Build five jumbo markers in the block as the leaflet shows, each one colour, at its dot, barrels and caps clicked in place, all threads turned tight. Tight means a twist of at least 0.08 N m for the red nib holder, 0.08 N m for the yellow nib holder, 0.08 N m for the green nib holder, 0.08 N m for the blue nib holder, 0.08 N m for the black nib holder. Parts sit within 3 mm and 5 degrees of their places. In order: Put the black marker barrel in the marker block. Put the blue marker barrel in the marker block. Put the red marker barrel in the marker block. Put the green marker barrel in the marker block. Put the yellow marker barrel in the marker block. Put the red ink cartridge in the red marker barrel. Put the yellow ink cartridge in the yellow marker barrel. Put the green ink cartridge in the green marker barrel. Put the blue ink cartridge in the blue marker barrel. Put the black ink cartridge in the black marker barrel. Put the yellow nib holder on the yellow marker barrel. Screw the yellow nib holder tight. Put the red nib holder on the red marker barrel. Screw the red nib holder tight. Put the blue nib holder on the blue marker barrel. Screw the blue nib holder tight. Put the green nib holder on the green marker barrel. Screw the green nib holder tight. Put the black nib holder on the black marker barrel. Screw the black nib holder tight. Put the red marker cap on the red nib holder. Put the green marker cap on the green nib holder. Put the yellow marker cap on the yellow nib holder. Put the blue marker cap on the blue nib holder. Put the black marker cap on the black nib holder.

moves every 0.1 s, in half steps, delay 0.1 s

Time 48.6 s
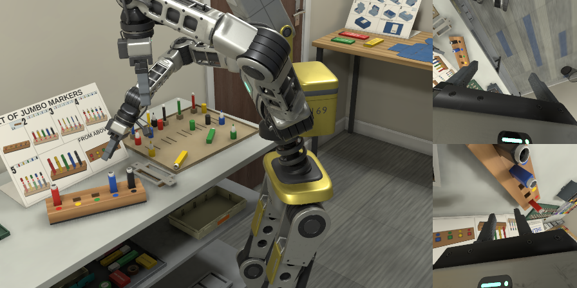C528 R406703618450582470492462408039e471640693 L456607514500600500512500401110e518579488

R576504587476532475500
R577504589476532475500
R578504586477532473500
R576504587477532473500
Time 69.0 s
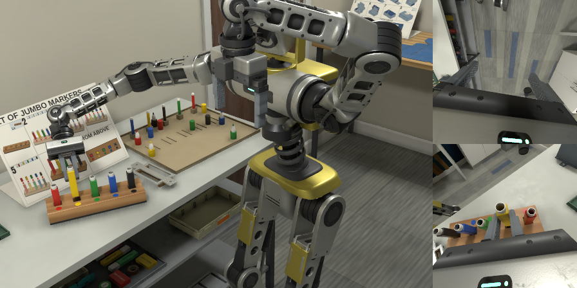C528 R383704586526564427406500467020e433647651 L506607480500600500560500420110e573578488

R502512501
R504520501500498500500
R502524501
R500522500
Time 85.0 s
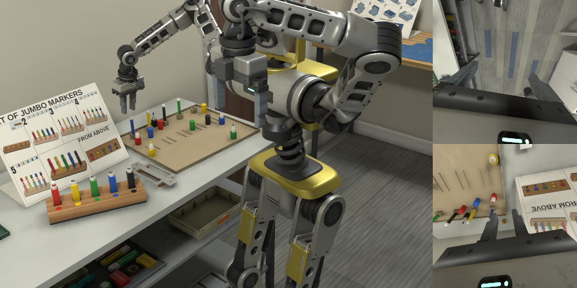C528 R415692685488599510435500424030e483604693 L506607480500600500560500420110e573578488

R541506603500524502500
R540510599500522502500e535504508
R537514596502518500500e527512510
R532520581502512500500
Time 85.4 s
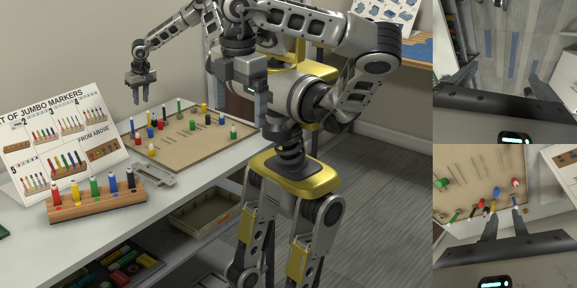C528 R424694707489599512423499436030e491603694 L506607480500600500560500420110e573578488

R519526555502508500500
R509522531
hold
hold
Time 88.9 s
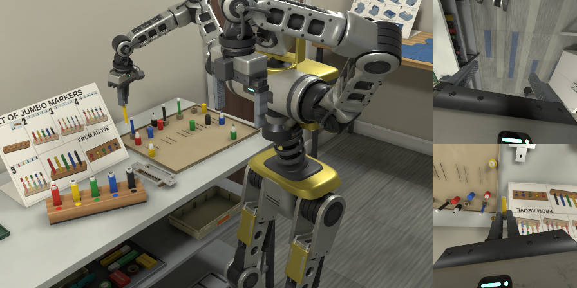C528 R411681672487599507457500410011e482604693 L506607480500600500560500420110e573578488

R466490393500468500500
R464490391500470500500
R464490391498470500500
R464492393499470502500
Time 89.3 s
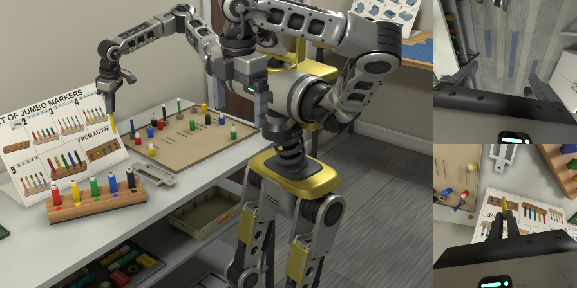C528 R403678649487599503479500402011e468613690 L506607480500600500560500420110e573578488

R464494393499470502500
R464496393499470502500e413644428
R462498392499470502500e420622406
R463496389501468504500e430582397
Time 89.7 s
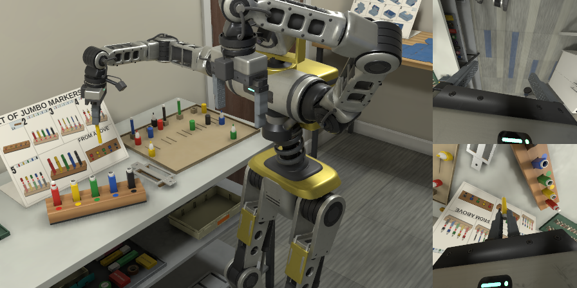C528 R396677627486599499501499400011e450639680 L506607480500600500560500420110e573578488

R465500389501468504500e442540405
R465502389501470504500e450508411
R464508393499474502500e459502413
R469514403499478502500
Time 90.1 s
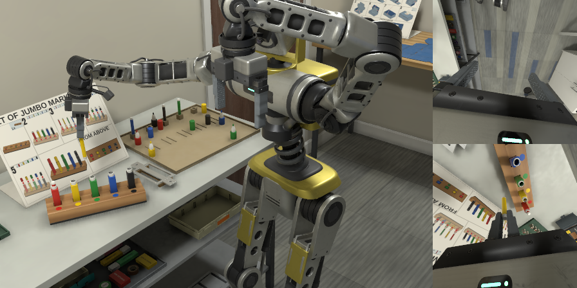C528 R388677603485599496524500403011e437649659 L506607480500600500560500420110e573578488

R477524429499486502500
R486528458499492502500
R494522483
hold
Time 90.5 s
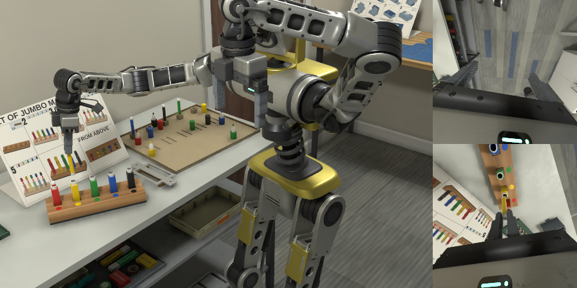C528 R383681587484599494535500406011e432651646 L506607479500600500560500420110e573578488

hold
hold
R500508502
R500514502
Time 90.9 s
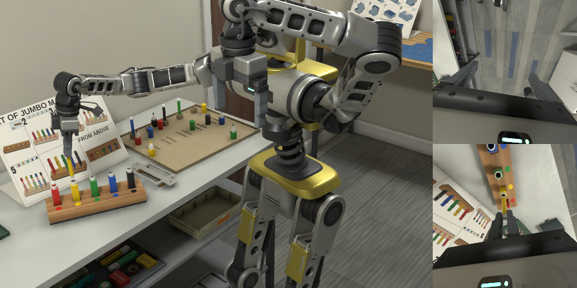C528 R383682587484598494535500406011e432651645 L506607480500600500560500420110e573578488

R500516502
R500516500
R500518500
R500522500
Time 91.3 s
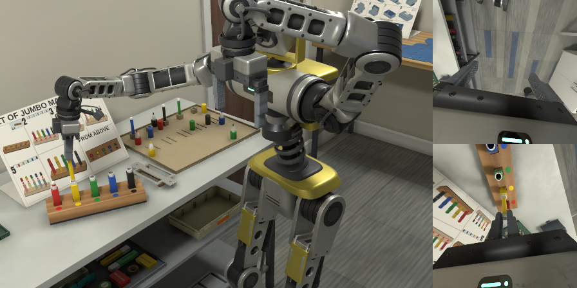C528 R383686587484598494535500406011e433653646 L506607480500600500560500420110e573578488

R500534500
R500548500
R500554500
R500554500
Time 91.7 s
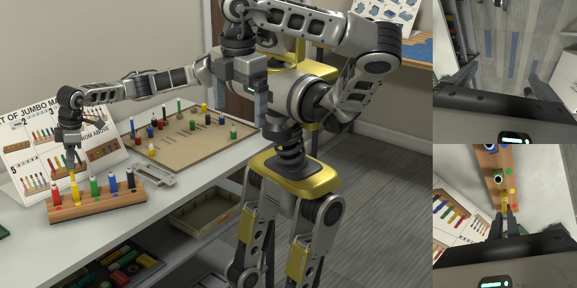C528 R383694587484598494535500406011e434655647 L506607480500600500560500420110e573578488

R502550500
R500542500
R500526500
R500512500
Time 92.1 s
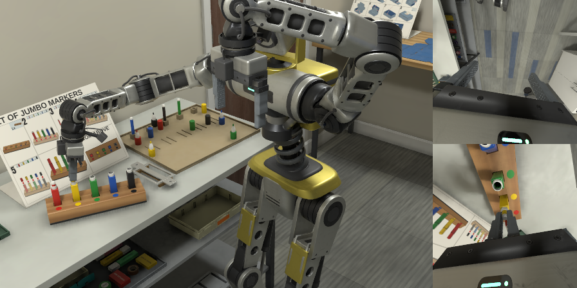C528 R383704587484598494535500406011e435658648 L506607480500600500560500420110e573578488

hold
hold
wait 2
R500502500502500500516
hold
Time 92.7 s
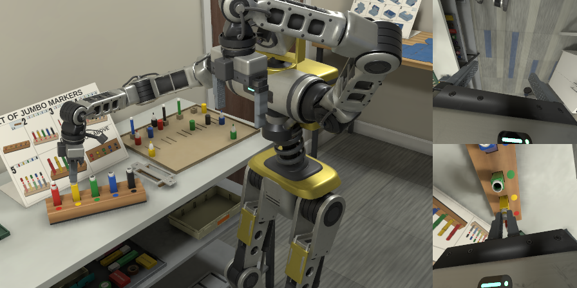C528 R383705587484598494535500406011e435659648 L506607480500600500560500420110e573578488

hold
hold
R502496501
R509478510498502500500
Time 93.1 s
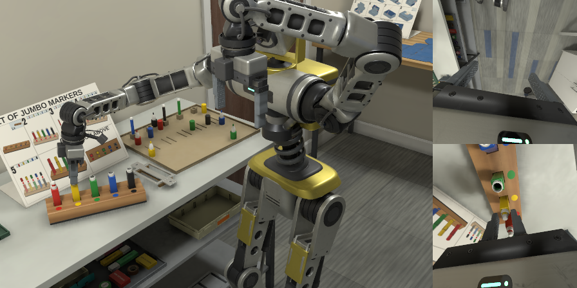C528 R383705587484599494535500406027e435659647 L506607480500600500560500420110e573578488

R516462525500506500500
R528462555499516496500
R538472581499528494503
R542480599500540492500
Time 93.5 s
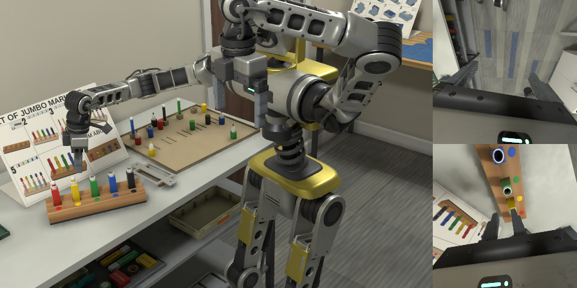C528 R388698595485599495527499404027e437656654 L506607479500600500560500420110e573578488

R545486602500548490500
R545490602500552490500
R545490602502552491500
R545492602502552491500
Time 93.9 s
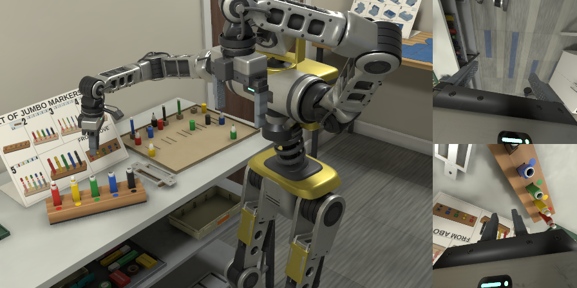C528 R397695617489599499492498400030e445647673 L506607480500600500560500420110e573578488

R546494600502552493500
R546494600504552493500
R545494602504552493500
R543494603505552495500
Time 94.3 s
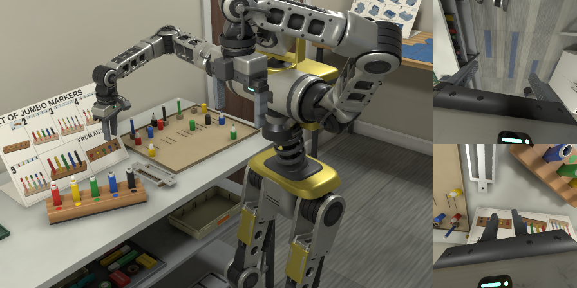C528 R407694638495600505455502411030e457628686 L506607480500600500560500420110e573578488

R545496600505552495500
R545496600507552494500
R543496603507552496500
R543496603508552498500
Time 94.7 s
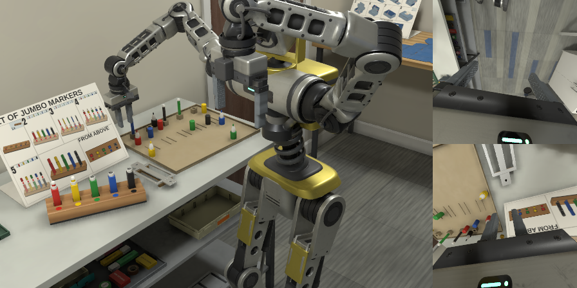C528 R416693660501600510425507435030e469610690 L506607480500600500560500420110e573578488

R545498600510552498500
R545498600510552500500
R545498600510552500500
R545498600510552500500
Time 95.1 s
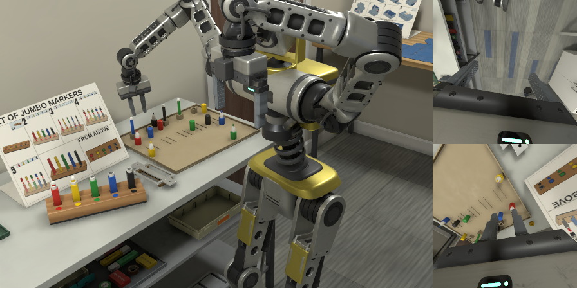C528 R426693682507599514405511469030e480600690 L506607480500600500560500420110e573578488

R543500601512550499500e527488500
R543502601515550501500
R545502600515550503500
R545502602515550503500
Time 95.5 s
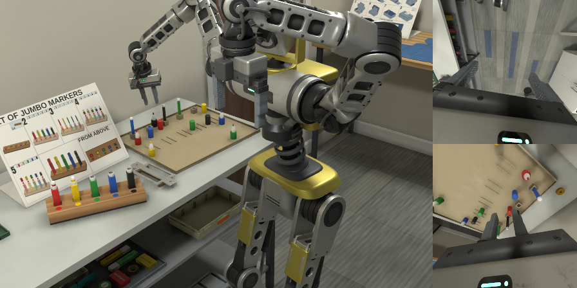C528 R435693703513597519401511508030e486596690 L506607480500600500560500420110e573578488

R545502602515550503500
R545504600515550505500
R544508598515548505500
R541512595514540505500
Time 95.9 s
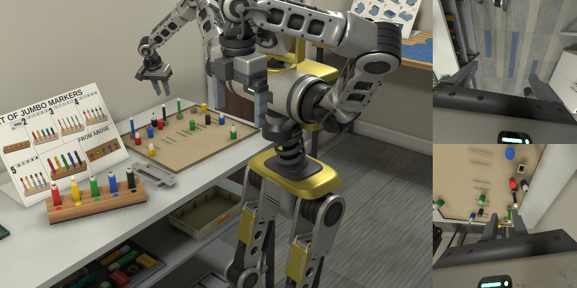C528 R445693725518595524411506545030e487596690 L506607480500600500560500420110e573578488

R539516587511530504500
R530520567507518502500
R520522542504508501500
R509514519
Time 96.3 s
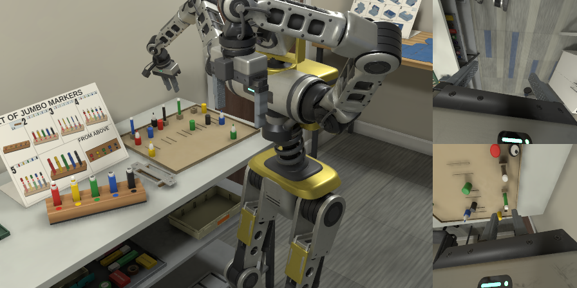C528 R452697742521594526421500561030e486601692 L506607480500600500560500420110e573578488

hold
R500500500
hold
R500504502
R503522505
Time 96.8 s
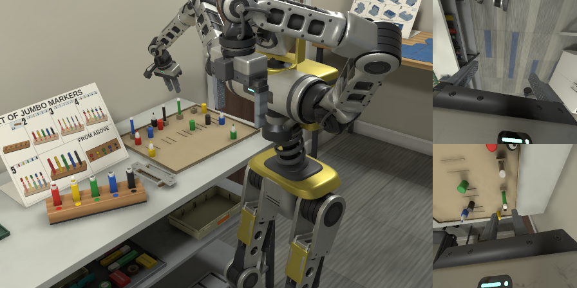C528 R453698743521594527421500562030e486602693 L506607480500600500560500420110e573578488

R509542510
R511550514
R510546514e493534512
R507536511
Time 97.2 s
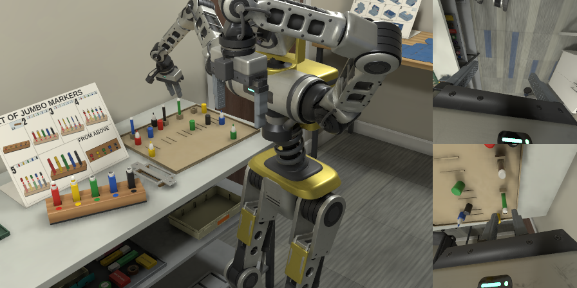C528 R455706745521594527421500562030e484607694 L506607480500600500560500420110e573578488

R506524507
R503512503
hold
hold
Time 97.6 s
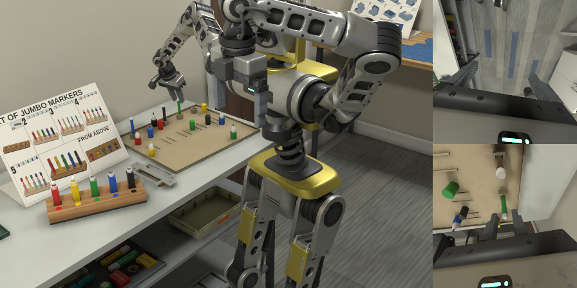C528 R456711747521594527421500562030e483611696 L506607480500600500560500420110e573578488

R500500500500500500470
hold
hold
hold
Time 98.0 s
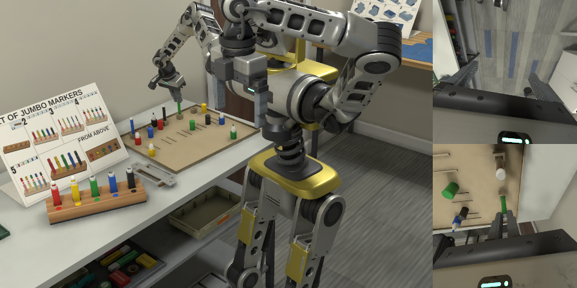C528 R456712747521594527421500562010e483611696 L506607480500600500560500420110e573578488

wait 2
R500472500
R499446494
R491434469498494499500
R477440440493482498500
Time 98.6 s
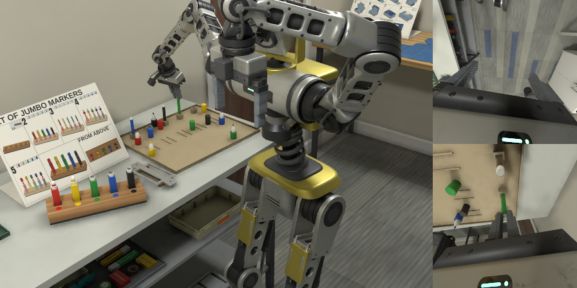C528 R456706747521594527421500562010e485607695 L506607480500600500560500420110e573578488

R470454417487468497500
R465466406483456496500
R462474400481446496500
R461478396481444498500e523484494
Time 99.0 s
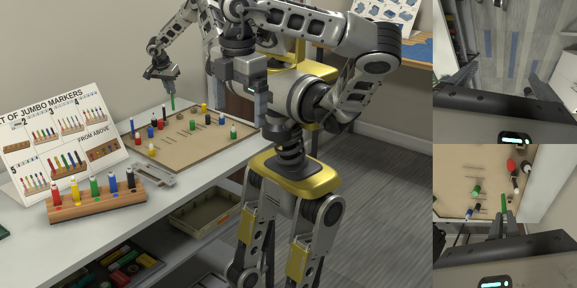C528 R450695730517596524410506543010e489597691 L506607480500600500560500420110e573578488

R461480396481442498500
R461482396482442500500
R459484397484442502500
R459484397486442501500
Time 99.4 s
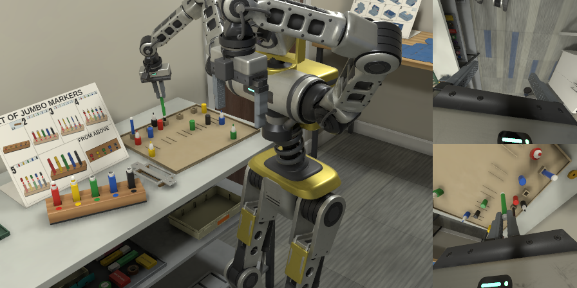C528 R441691708510598517400510500010e493594690 L506607480500600500560500420110e573578488

R461484396486440501500
R461484396486440503500
R461484396487442505500
R461484396489442507500
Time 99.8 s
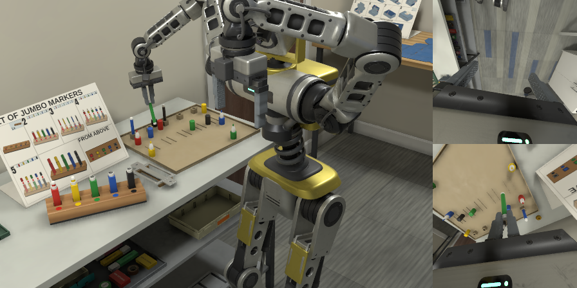C528 R433687686502600510410506457010e492595690 L506607480500600500560500420110e573578488

R459486397492440508500
R458486395492440508500
R461488396492442508500
R461488396494442510500
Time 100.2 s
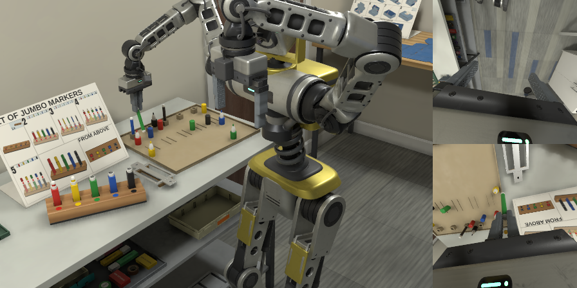C528 R424684664494600502437498422010e486599691 L506607480500600500560500420110e573578488

R461488396497440513500e443546501
R460488394497442513500
R458488395497442513500
R459490397497442515500
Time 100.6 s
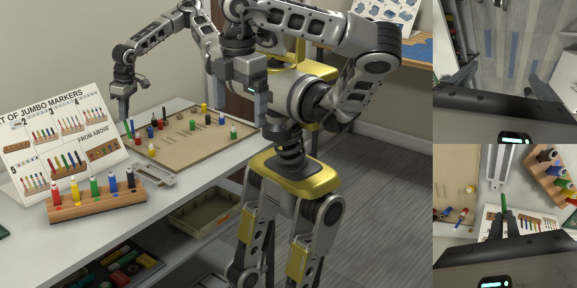C528 R416681641487599495477492403010e474609692 L506607480500600500560500420110e573578488

R459490397500442516500
R460490394500442518500
R460492394502442518500
R459496397503446520500
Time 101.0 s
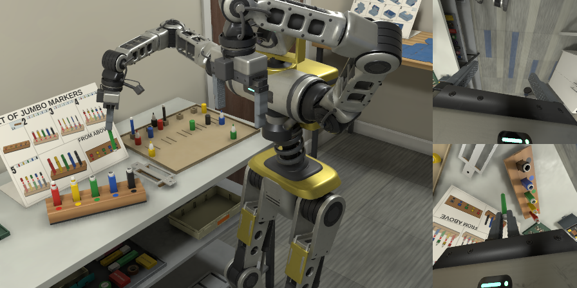C528 R407679619479597487521492403010e458626686 L506607480500600500560500420110e573578488

R461500398502454518500e433602415
R465506406503464514500
R475516430502478510500
R486524458501490504500
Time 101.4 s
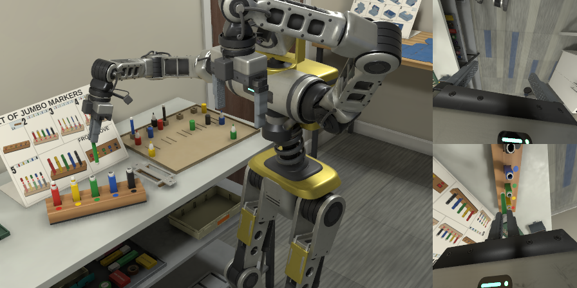C528 R399679597473595481554499416010e443649670 L506607480500600500560500420110e573578488

R494516483
R499506496
hold
hold
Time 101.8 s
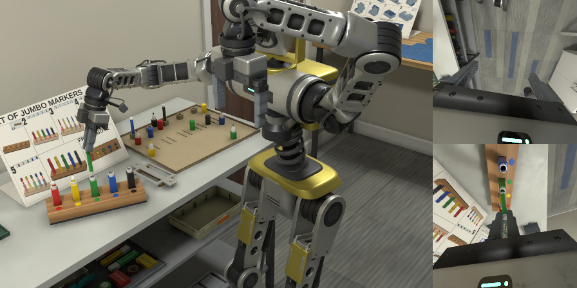C528 R397682592472594481558500418010e441652665 L506607480500600500560500420110e573578488

R500508500
R500514500500500502500
R500516500
R500514500
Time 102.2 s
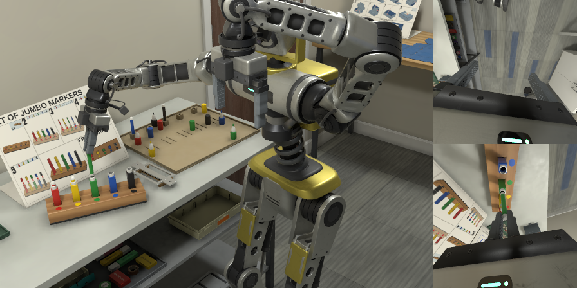C528 R397684592472594481558501418010e441652665 L506607480500600500560500420110e573578488

R500518500
R500522500
R500534500
R500548500
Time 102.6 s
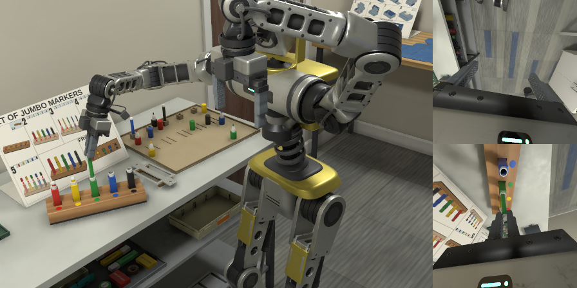C528 R397688592472594481558501418010e442653666 L506607480500600500560500420110e573578488

R500556502
R500556500
R498548500
R500540500
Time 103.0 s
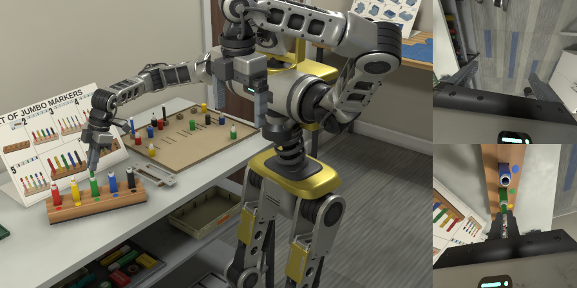C528 R397700592472594481557500418010e443656667 L506607480500600500560500420110e573578488

R500526500
R500514500
hold
hold
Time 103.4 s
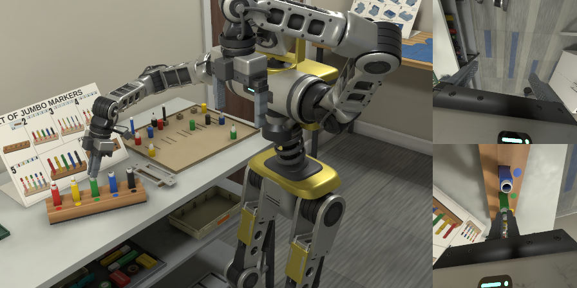C528 R397704592472594481558501418010e444657667 L506607480500600500560500420110e573578488

R500502500500500500517
hold
hold
hold
R502496501
